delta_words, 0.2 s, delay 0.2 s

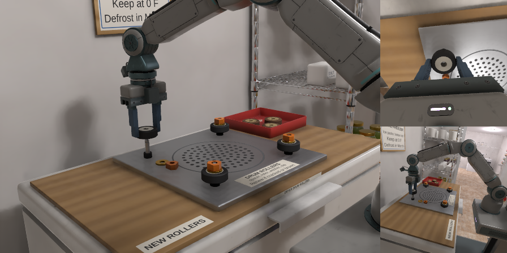R -124 278 963, -1 100 0, 75 0 66, 57. Camera 381, -1 27 96, 100 4 0

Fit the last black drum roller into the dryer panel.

R down 24 close 10
